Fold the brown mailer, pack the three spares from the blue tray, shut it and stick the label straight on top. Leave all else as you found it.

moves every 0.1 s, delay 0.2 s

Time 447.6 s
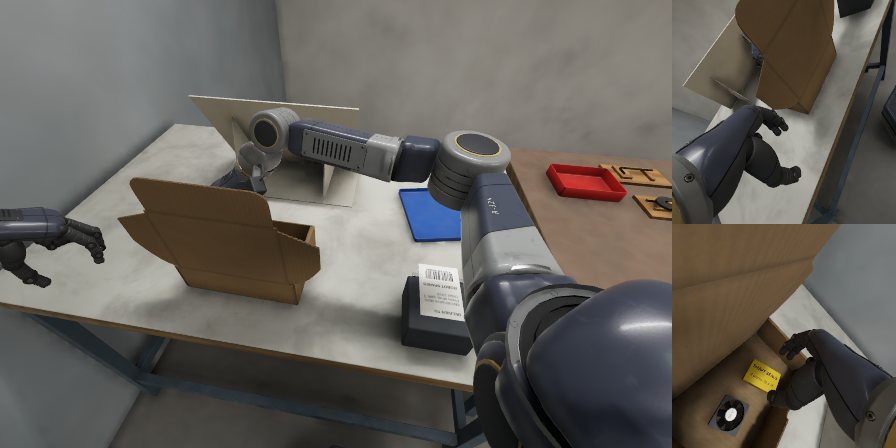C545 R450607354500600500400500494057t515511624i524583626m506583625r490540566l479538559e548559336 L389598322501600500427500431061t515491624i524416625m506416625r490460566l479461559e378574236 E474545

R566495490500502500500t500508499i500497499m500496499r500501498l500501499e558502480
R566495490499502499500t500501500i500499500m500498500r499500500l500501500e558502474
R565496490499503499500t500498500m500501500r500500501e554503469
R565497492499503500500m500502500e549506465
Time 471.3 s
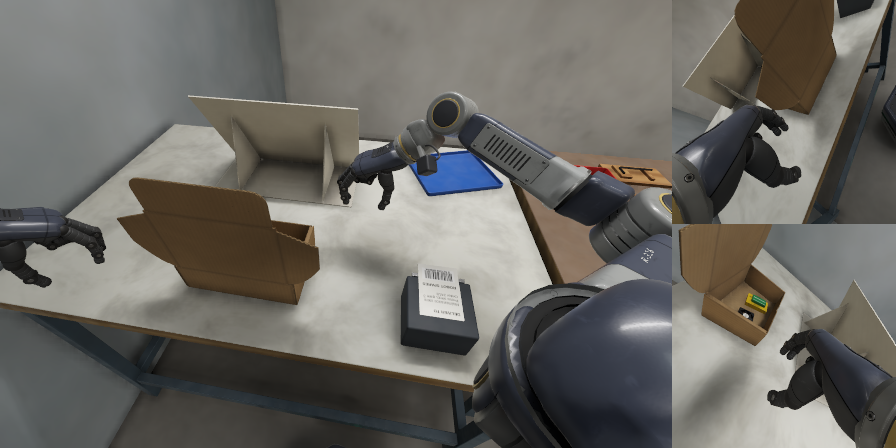C545 R515601369492600502403492524060t514509625i523585625m506585625r490540566l479539560e599565310 L389598322501600500427500431061t515491624i524416625m506416625r490460566l479461559e377574236 E474545

hold
R500499499
R500498499 L500498499
R500493499e499492502 L500493499e500493501
R500486499e499485502 L500486499e500486501
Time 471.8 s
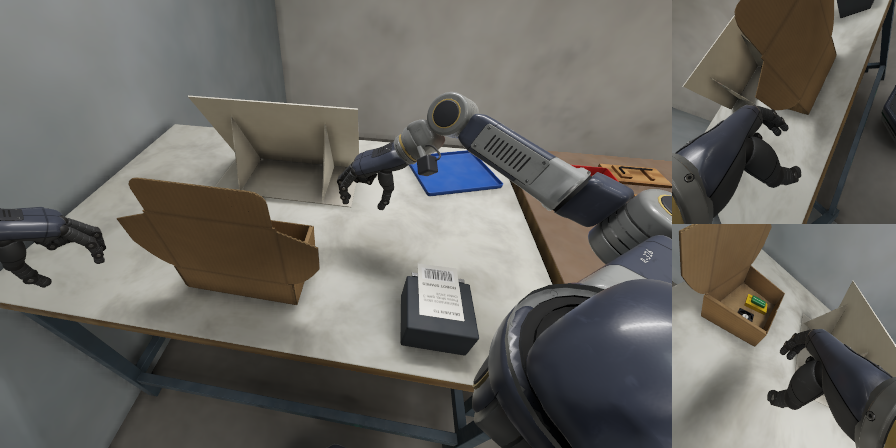C545 R515601369491600502403491524060t514509625i523585625m506585625r490540566l479539560e599566310 L389598322501600500427500431061t515491624i524416625m506416625r490460566l479461559e377574236 E474545

R500480499e499482502 L500481498e500481501
R500476499e498480502 L501476498e500479502
R500477499e498480502 L501477499e501480502
R500479499e499480501 L500479500e501480502
